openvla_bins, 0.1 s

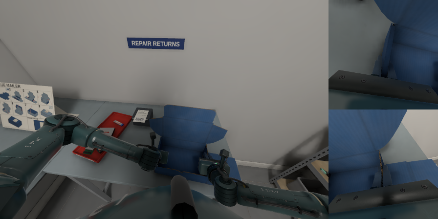R 211 228 545, 11 -10 99, 99 9 -10, 2. L -28 230 575, 11 29 95, 98 12 -15, 10. Base. Head 7 40. Camera 578, 0 -76 -64

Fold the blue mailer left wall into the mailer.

128 128 128 128 128 128 0 128 128 128 128 128 128 20 128 128 128 128 128
